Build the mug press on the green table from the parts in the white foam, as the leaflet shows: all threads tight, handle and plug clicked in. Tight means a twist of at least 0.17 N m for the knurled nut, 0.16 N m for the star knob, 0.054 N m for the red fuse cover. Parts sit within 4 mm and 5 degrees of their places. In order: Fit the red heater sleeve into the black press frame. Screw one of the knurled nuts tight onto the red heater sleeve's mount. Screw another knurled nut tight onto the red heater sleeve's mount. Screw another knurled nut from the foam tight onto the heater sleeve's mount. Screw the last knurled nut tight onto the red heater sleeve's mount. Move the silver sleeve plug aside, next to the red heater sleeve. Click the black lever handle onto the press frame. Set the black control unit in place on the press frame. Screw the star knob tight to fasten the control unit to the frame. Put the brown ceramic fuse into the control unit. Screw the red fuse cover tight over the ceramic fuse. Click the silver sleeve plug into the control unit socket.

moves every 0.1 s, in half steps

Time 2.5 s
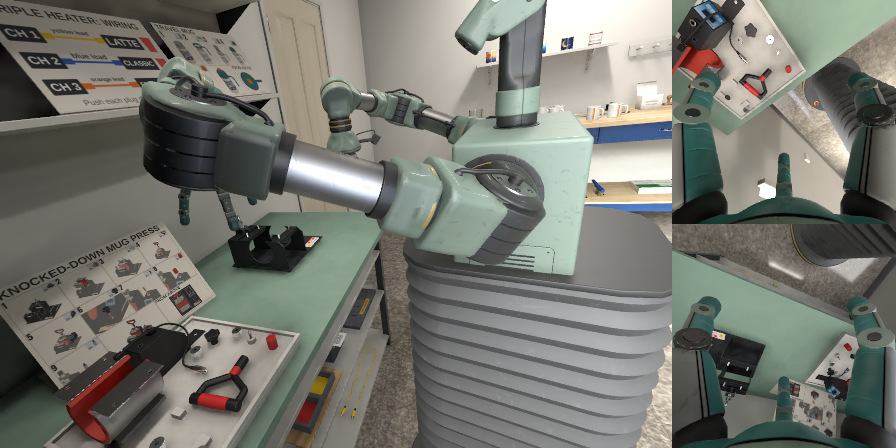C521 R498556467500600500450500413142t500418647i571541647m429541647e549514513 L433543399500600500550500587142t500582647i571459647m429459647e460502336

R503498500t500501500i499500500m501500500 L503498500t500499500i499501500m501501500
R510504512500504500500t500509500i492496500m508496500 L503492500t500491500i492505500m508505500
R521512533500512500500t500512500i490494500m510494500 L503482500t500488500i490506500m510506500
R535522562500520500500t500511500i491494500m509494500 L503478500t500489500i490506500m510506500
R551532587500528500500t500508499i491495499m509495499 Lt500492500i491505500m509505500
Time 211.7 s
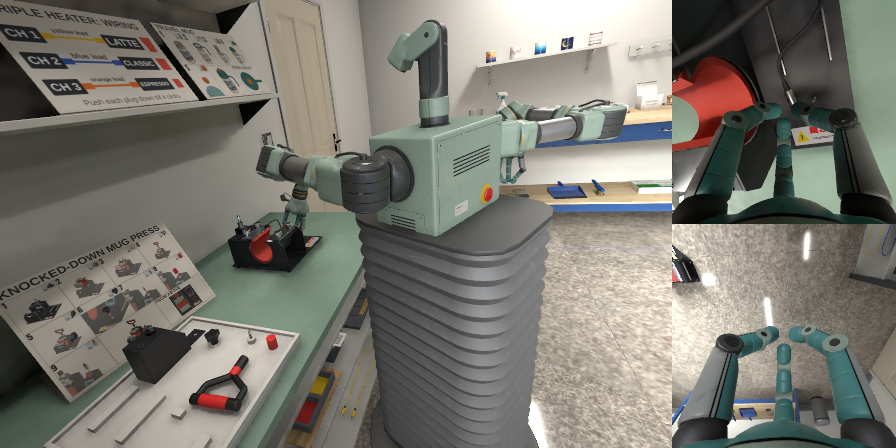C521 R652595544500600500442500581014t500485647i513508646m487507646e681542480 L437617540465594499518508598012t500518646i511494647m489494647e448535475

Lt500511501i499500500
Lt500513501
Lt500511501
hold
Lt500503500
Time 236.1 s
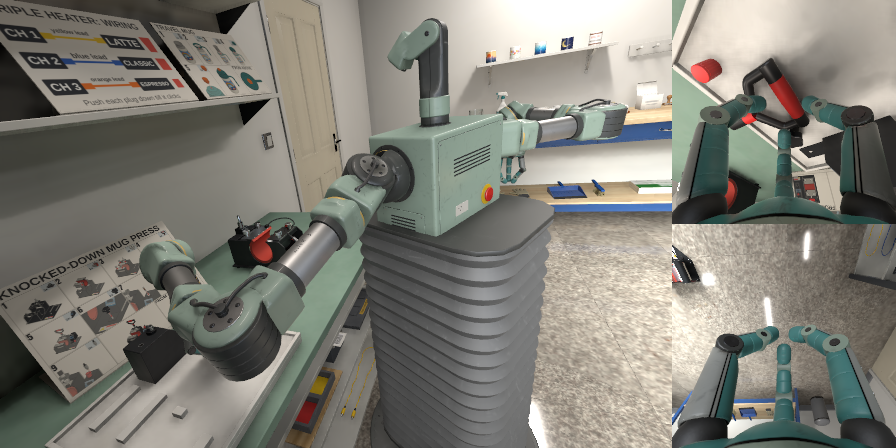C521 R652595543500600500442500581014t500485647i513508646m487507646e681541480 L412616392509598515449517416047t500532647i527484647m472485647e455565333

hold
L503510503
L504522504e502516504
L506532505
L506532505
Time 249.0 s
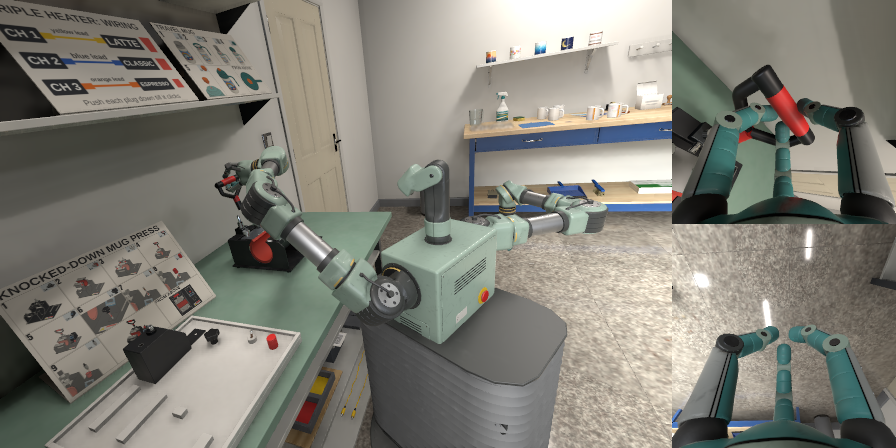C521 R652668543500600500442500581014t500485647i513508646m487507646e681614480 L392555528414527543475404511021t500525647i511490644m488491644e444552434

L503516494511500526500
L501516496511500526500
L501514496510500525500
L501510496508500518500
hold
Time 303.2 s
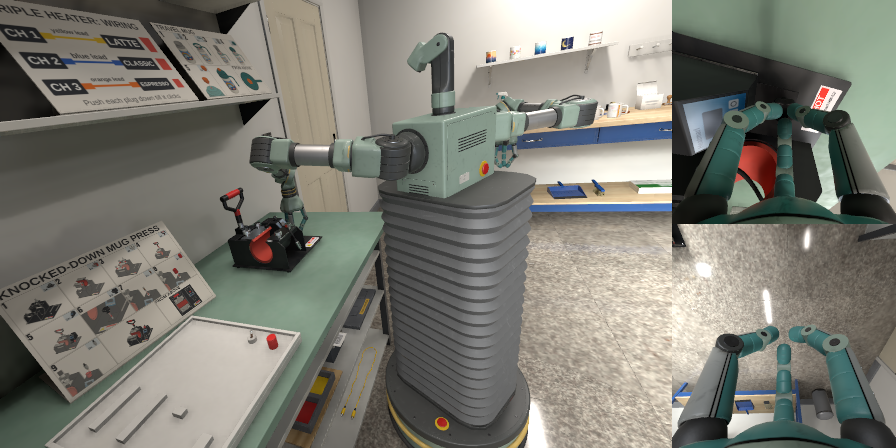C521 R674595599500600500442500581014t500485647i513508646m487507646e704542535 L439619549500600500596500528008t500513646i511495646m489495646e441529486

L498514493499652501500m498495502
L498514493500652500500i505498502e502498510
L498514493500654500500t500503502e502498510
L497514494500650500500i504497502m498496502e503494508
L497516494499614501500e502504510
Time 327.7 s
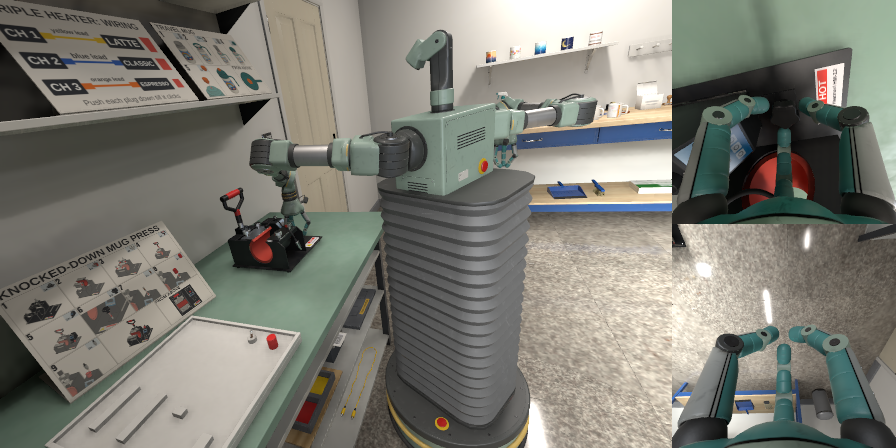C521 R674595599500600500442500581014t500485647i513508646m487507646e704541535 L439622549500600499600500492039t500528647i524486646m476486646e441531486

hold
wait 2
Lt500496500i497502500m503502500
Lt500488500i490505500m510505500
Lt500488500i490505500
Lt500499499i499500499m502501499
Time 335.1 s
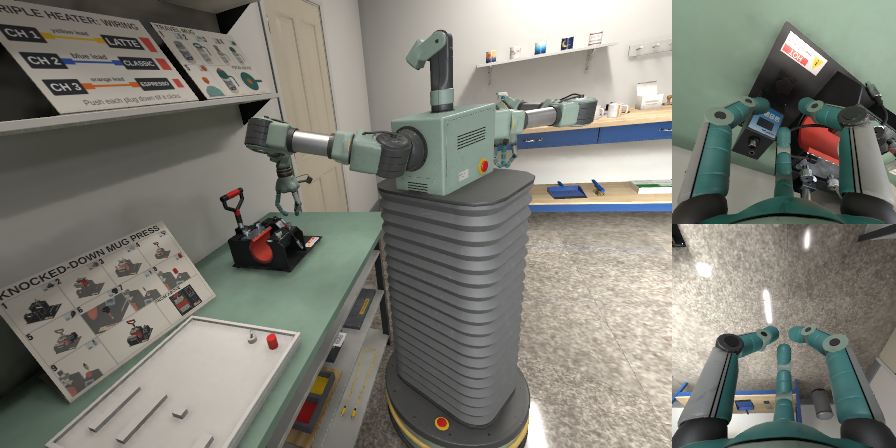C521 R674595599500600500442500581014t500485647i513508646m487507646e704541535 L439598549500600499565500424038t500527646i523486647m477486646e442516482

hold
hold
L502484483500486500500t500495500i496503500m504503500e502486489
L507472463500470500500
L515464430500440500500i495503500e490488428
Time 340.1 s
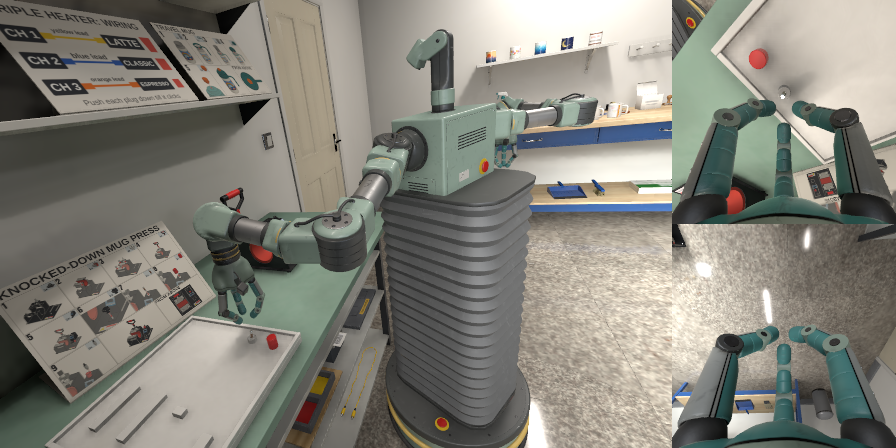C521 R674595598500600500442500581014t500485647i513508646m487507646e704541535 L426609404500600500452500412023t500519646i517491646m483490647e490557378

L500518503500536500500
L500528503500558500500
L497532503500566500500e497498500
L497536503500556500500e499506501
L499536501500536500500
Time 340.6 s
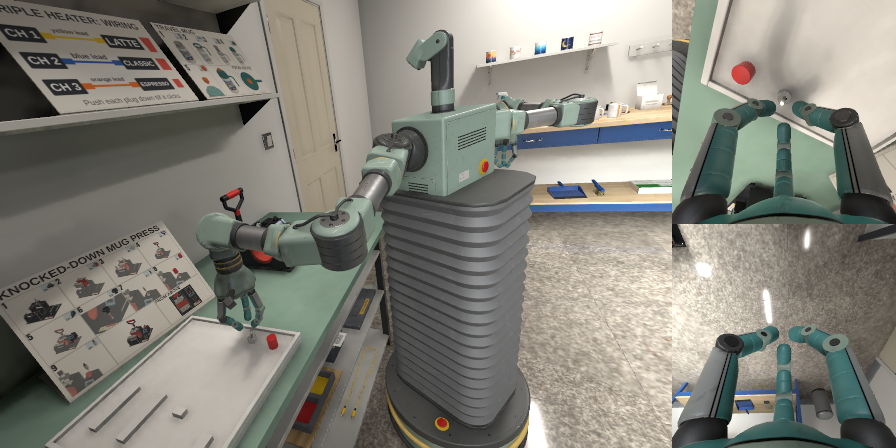C521 R674595598500600500442500581014t500485647i513508646m487507646e704541535 L425615404500600500423500437023t500519646i517491646m483490647e490557378

L500538503500518500500
L501536501
L500524500
L501512499
hold
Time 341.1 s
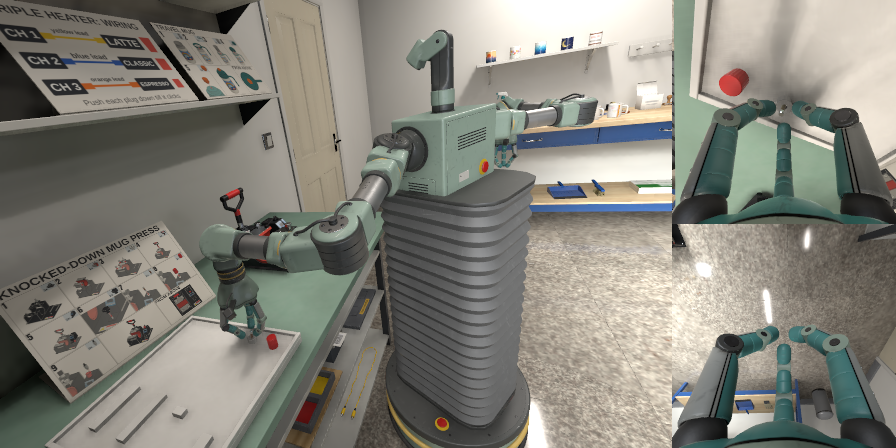C521 R674595598500600500442500581014t500485647i513508646m487507646e704541535 L425621404500600500419500441023t500519646i517491646m483490647e490559379

hold
hold
Lt500497500i496501500m503502500
Lt500496500i496502500m504502500
Lt500496500i496502500
Lt500496500i496503500m504503500
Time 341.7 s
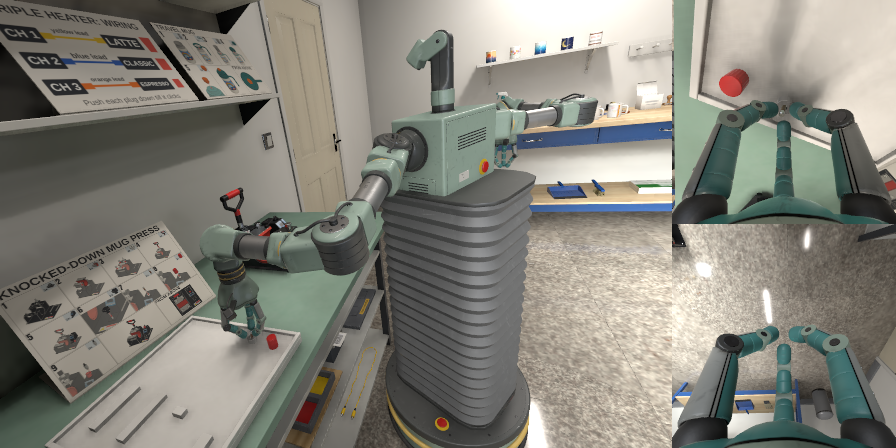C521 R674595598500600500442500581014t500485647i513508646m487507646e704541535 L425621404500600500419500441015t500516646i514492647m486492647e490559379

Lt500496500i496502500m504503500
Lt500496500i496502500m504503500
Lt500496500i495502500m505502500
Lt500496500i496503500m505502500
Lt500496500i495503500m505502500
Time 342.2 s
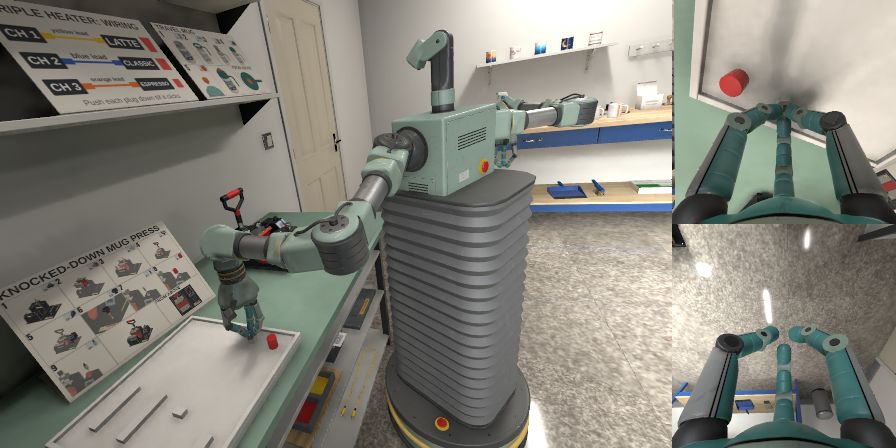C521 R674595598500600500442500581014t500485647i513508646m487507646e704541535 L425621404500600500419500441004t500510647i509495647m491495647e490559379

Lt500499500i499501499m501501499
Lt500497498i495503496m505503496
Lt500494496i491505494m509505494
L499494501t500492495i488506493m512507493
L499472504i489506494m511506494
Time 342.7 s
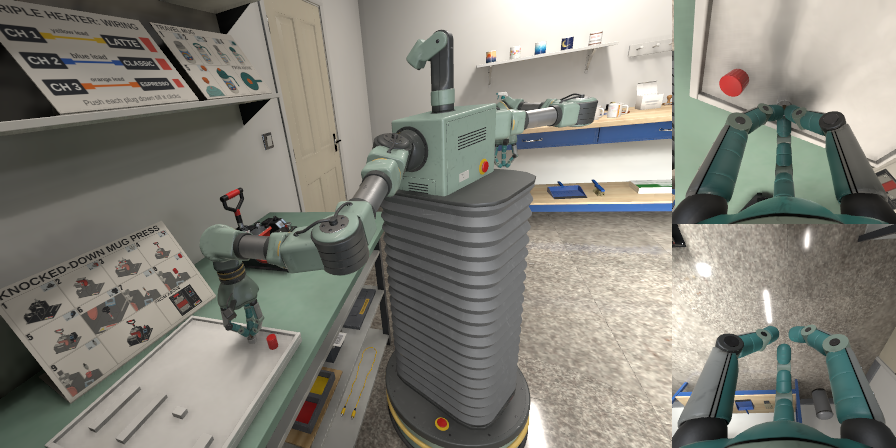C521 R674595598500600500442500581014t500485647i513508646m487507646e704541535 L425621404500600500419500441001t500509646i507496646m493496646e490559379

L501448514
L498440550500504500500e479478505
L496444591500508500500e457482518
L493454621500510500500e442488528
L492460633500512500500e427482539
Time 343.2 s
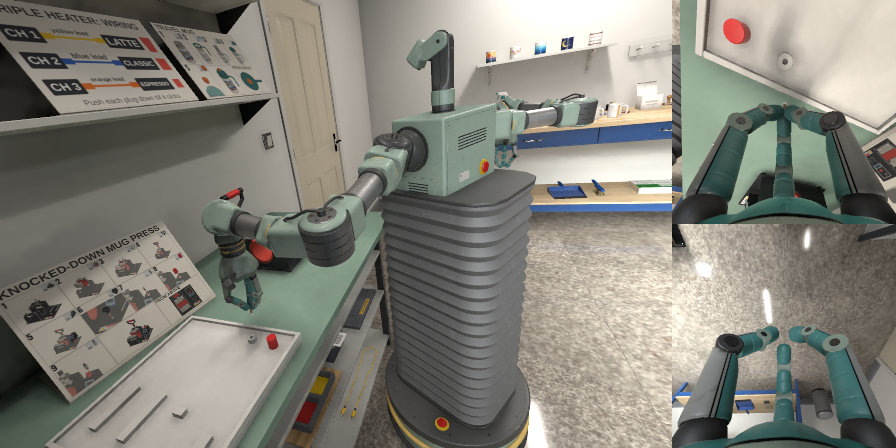C521 R674595598500600500442500581014t500485647i513508646m487507646e704541535 L425610419500600500417500444001t500509646i507496646m493496646e485555381

L492464639500510500500e420480546
L494464640500510500500e418478552
L495464639501510499500e415476561
L494464638501512499500
L494464638501512499500
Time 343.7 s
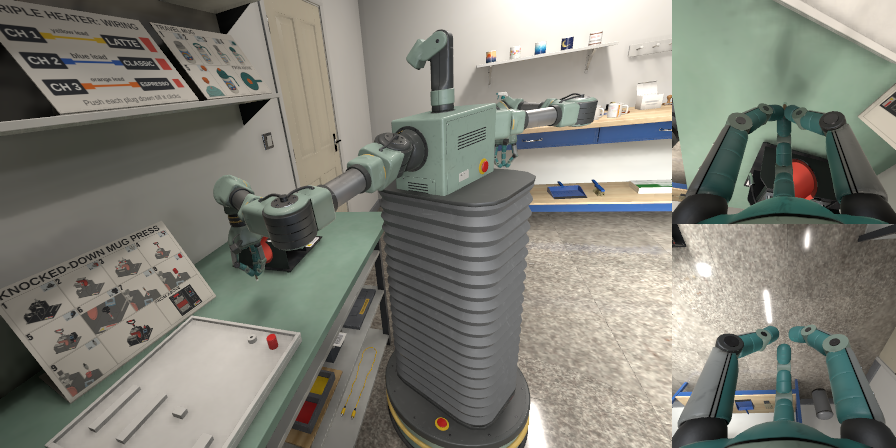C521 R674595598500600500442500581014t500485647i513508646m487507646e704541535 L423603449500600499413500451001t500509646i507496646m493496646e467550392

L494464638501512501500
L494464638501510501500
L495464636501510501500
L495466630501510499500
L496468621501510499500
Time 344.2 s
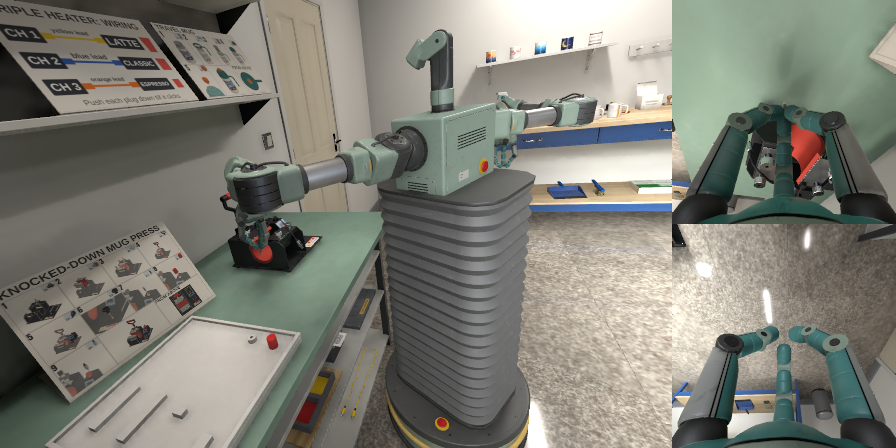C521 R674595599500600500442500581014t500485647i513508646m487507646e704541535 L421596478500600499409500458001t500509646i507496646m493496646e450537411

L497474595
L499480569501506501500
L499484561
L498482568501506501500
L496480594501508499500
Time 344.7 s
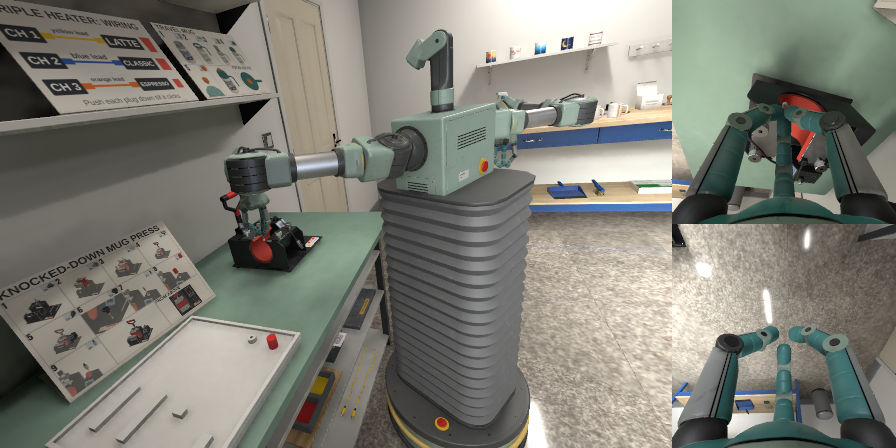C521 R674595598500600500442500581014t500485647i513508646m487507646e704541535 L421592494500600500408500462001t500509646i507496646m493496646e443530426

L494476616501510499500e470460613
L493478632500510500500
L492480639501510501500
L494484640501510501500
L495490639501512501500
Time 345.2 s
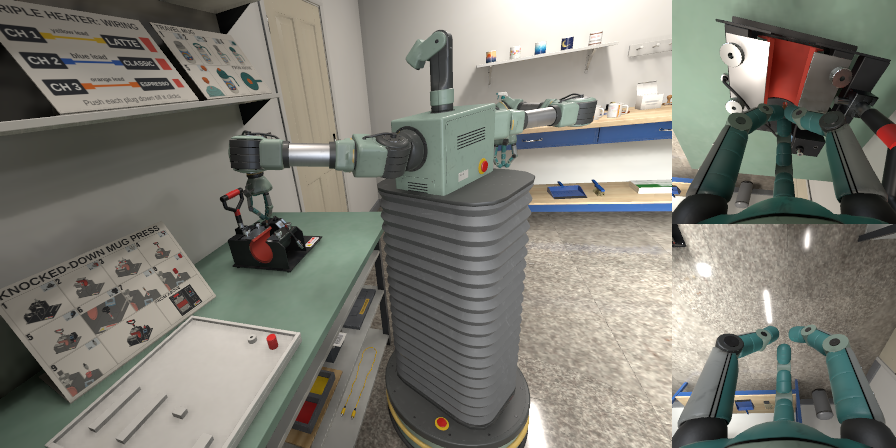C521 R674595599500600500442500581014t500485647i513508646m487507646e704541535 L419588523500600499405500469001t500509646i507496646m493496646e438523453

L495496639501512501500
L495500639501512501500
L494502640501510501500
L495504636503510500500
L495516606501508501500
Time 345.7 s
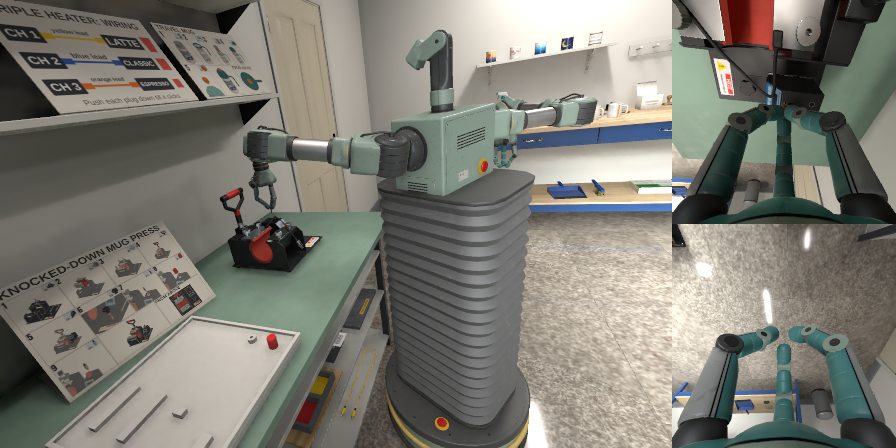C521 R674595599500600500442500581014t500485647i513508646m487507646e704541535 L418589553500600500403500477001t500509646i507496646m493496646e441523484

L498528571501506501500
L497524533
hold
L499502499
hold
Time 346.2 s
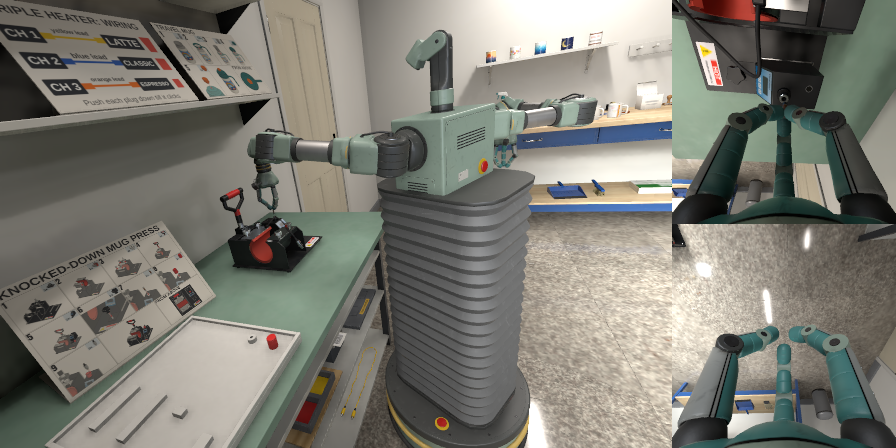C521 R674595599500600500442500581014t500485647i513508646m487507646e704541535 L418593559500600500402500478001t500509646i507496646m493496646e444526494

hold
hold
hold
hold
L500498494
hold
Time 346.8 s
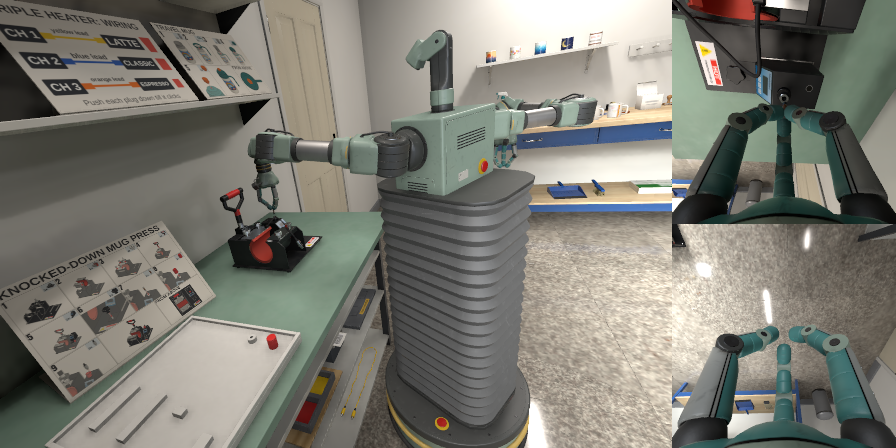C521 R674595599500600500442500581014t500485647i513508646m487507646e704541535 L418593559499600500402499478001t500509646i507496646m493496646e444526494

L500496494
hold
hold
hold
L500506494
L501514493
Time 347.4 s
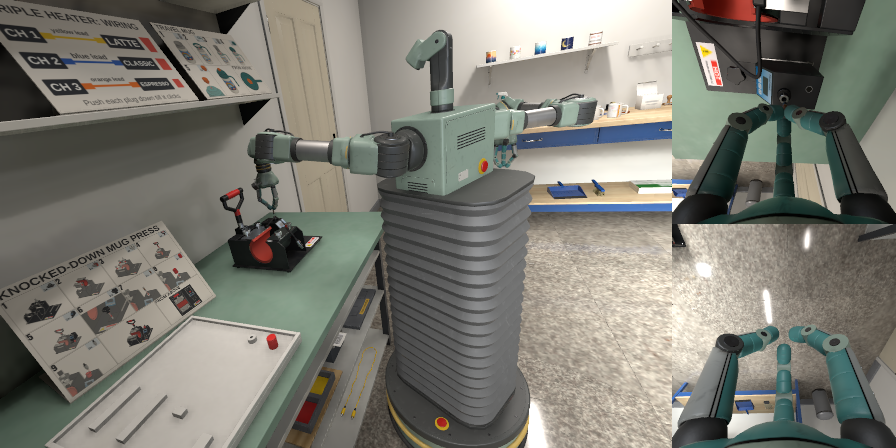C521 R674595599500600500442500581014t500485647i513508646m487507646e704541535 L418593559499600500402499478001t500509646i507496646m493496646e444526494

L501522493
L501524496
L500524497m510507494
L500524497
L500516497
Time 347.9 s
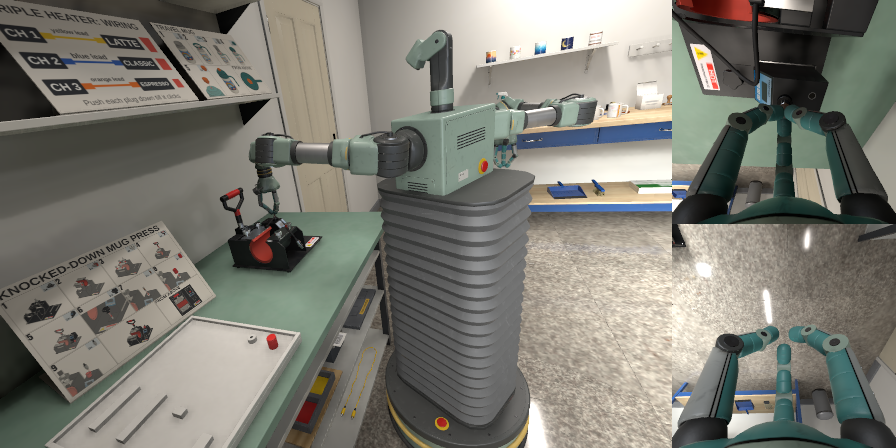C521 R674595599500600500442500581014t500485647i513508646m487507646e704541535 L418598559499600500402500478001t500509646i507496646m492496646e443529493

L500508497
hold
hold
hold
Lt500496498i495503497m505503497
Lt500500501i499500500m501500500
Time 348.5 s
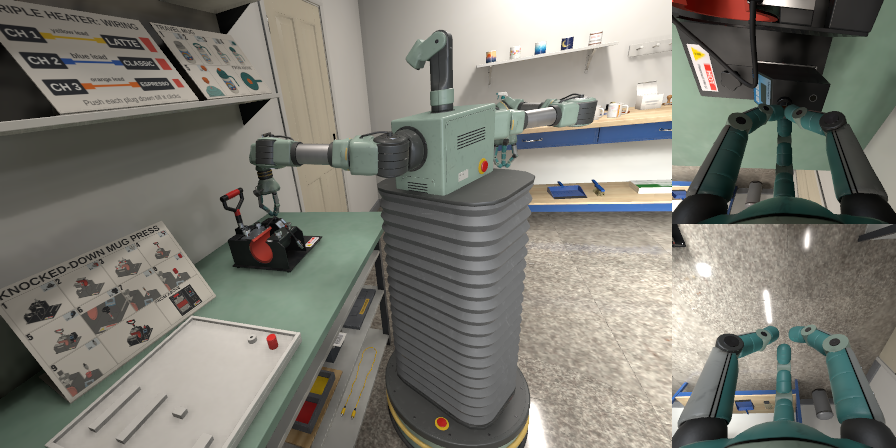C521 R674595599500600500442500581014t500485647i513508646m487507646e704541535 L418600559499600500402499478002t500510646i507496646m492496646e443530493

Lt500502500i501499500m499499500
Lt500503500i502499500m498499500
Lt500504499i503498499m497498499
Lt500508500i508495500m492495500
hold
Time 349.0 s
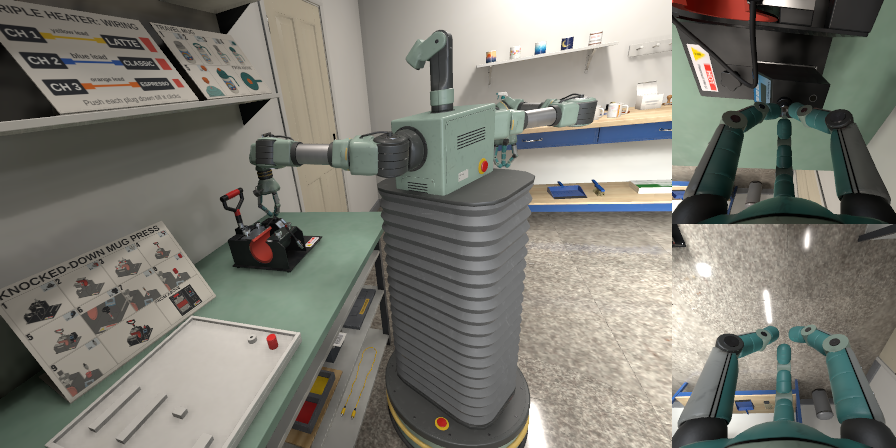C521 R674595599500600500442500581014t500485647i513508646m487507646e704541535 L418600559499600500402499478014t500516646i513493646m487493646e443530493

hold
hold
hold
L501490496
L501474496
L500462497
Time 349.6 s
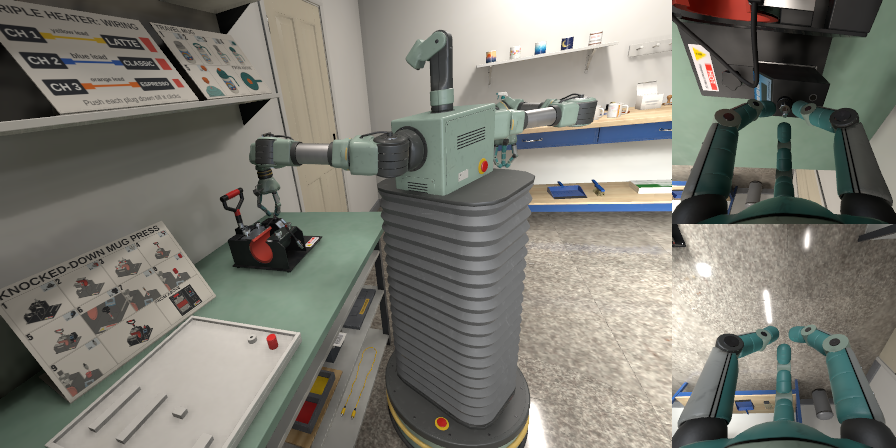C521 R674595599500600500442500581014t500485647i513508646m487507646e704541535 L418599559499600500402499478023t500519646i517490647m483491647e443529493

L500456497
L500464497
L500476497
hold
hold
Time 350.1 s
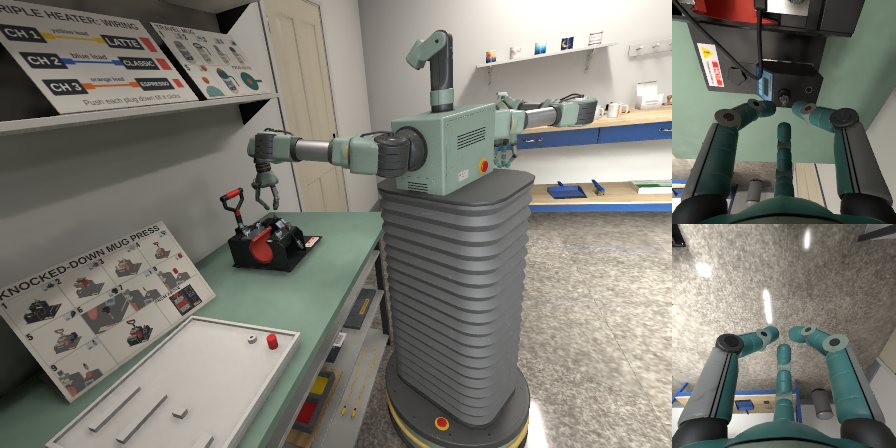C521 R674595599500600500442500581014t500485647i513508646m487507646e704541535 L418592559499600500402499478023t500519646i517490647m483491647e444526493

hold
L503486481499494499500t500504500i504498500m496498500
L507478460500488500500t500506500i505497500m495497500
L511476423500476500500
L516484393501466499500
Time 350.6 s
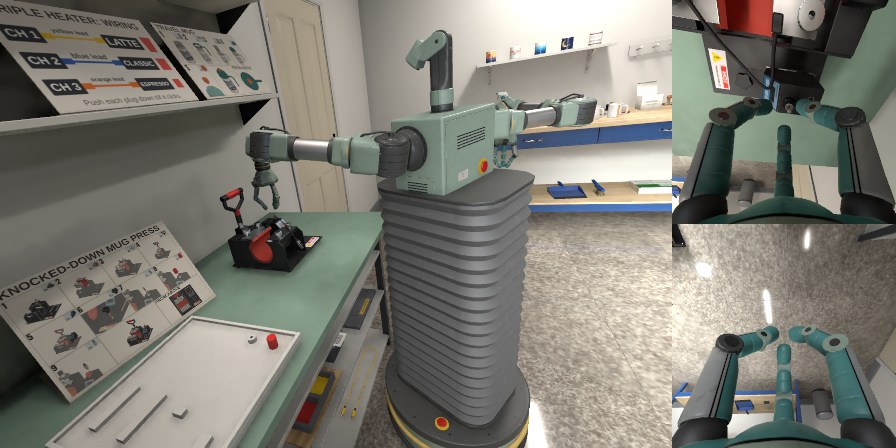C521 R674595599500600500442500581014t500485647i513508646m487507646e704541535 L419589551499600500405499470033t500525646i521488647m479488647e442524487

L521490370501458499500
L522492363501454499500
L522492363500452500500
L522492366499450499500
L520494380499458499500
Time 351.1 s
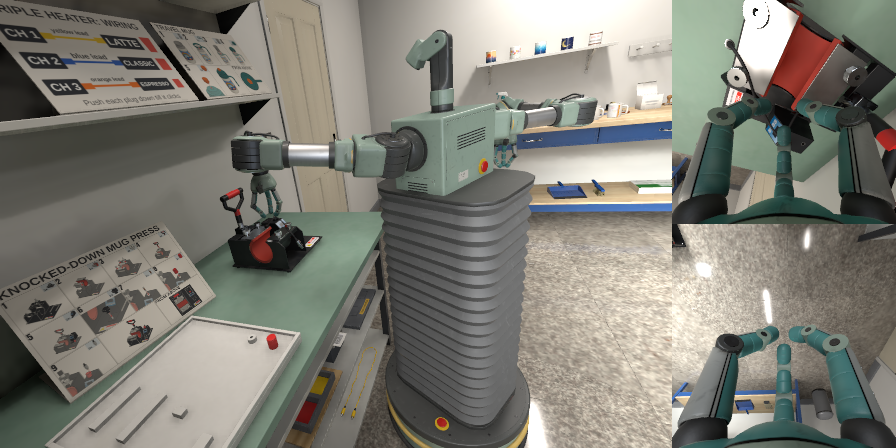C521 R674595598500600500442500581014t500485647i513508646m487507646e704541535 L422588526499600500418500443034t500525646i522487647m478488647e438524457

L518496397499466499500
L513496423499478499500
L510498441499482499500
L510498436500480500500
L513502417500472500500
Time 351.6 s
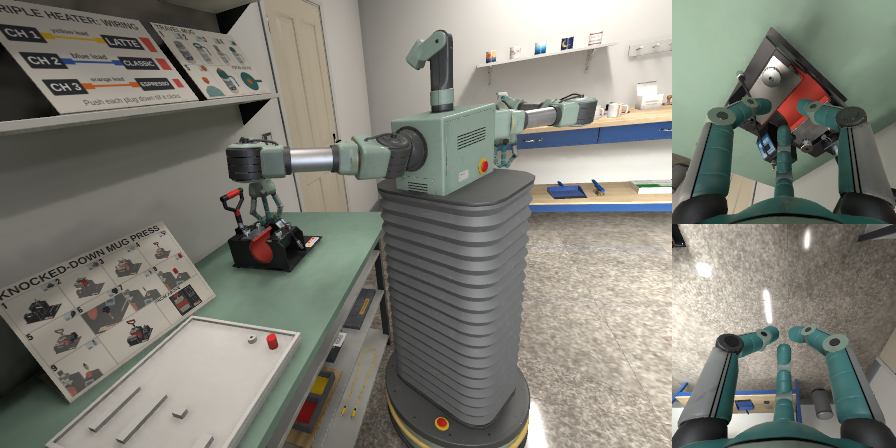C521 R674595599500600500442500581014t500485647i513508646m487507646e704541535 L425588507500600500432500426034t500525646i522487647m478488647e440526440

L518508392500464500500
L520514374500458500500
L521518367500458500500
L522520366500456500500
L522522366499456499500
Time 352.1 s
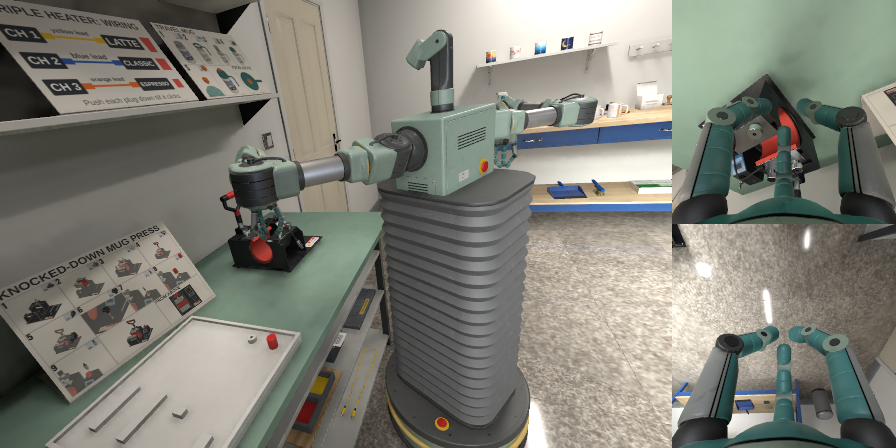C521 R674595598500600500442500581014t500485647i513508646m487507646e704541535 L429592481499600500457500410034t500525646i522487647m478488647e448535416

L521522367499454499500
L521520367499454499500e579564401
L522520366500454500500
L523522367500454500500
L525522366500454500500
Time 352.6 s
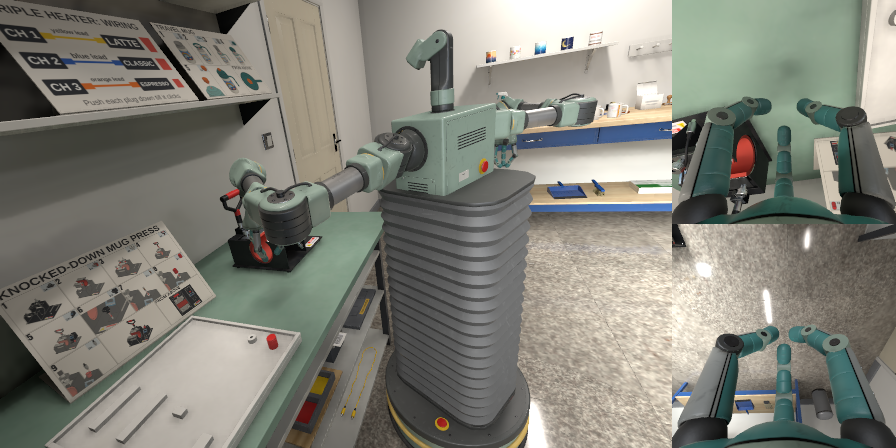C521 R674595599500600500442500581014t500485647i513508646m487507646e704541535 L433596456500600501486501401034t500525646i522487647m478488647e465548394

L522522366497454500500
L522520366497454500500e603538434
L522520366497454500500
L522520366499454499500
L522522366499454499500e601506451
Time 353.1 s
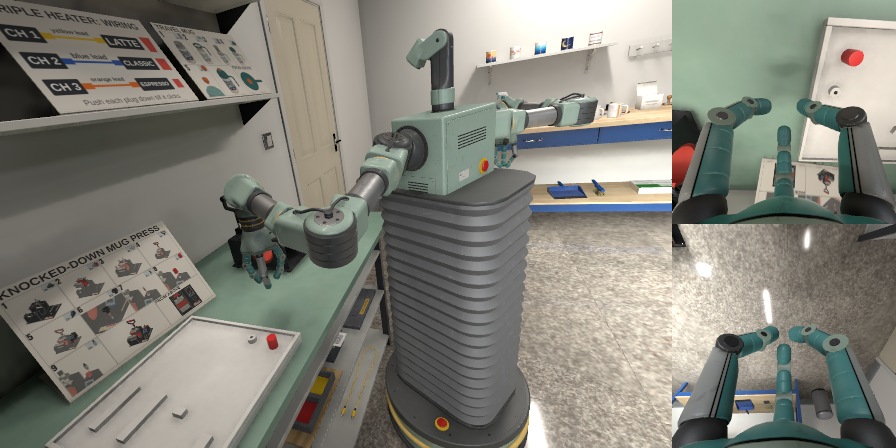C521 R674595598500600500442500581014t500485647i513508646m487507646e704541535 L437601425500600500523500403034t500525646i522487647m478488647e487556380

L522522366500454500500e593498460
L521520367500454500500e590502466
L521520373499458501500e578508476
L517528402497466500500e559514486
L511536434497478500500e536510493
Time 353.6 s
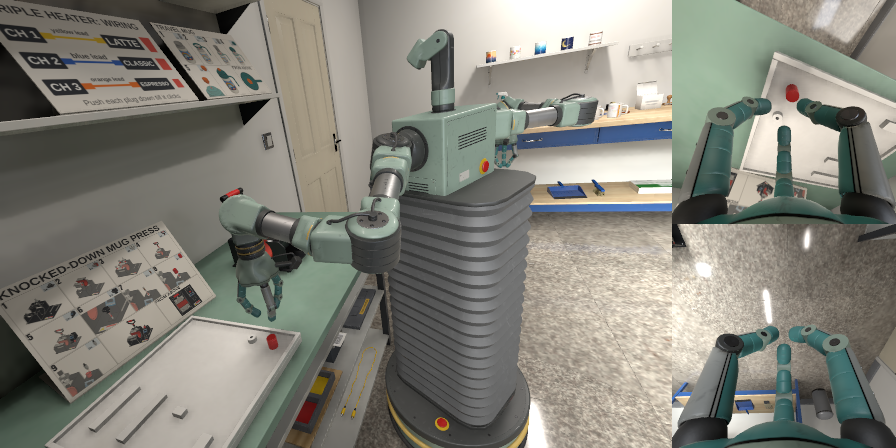C521 R674595598500600500442500581014t500485647i513508646m487507646e704541535 L441607399500600500551500414034t500525646i522487647m478488647e505557373

L504530469e520506496
hold
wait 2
L500498500500500500500
hold
L497508500
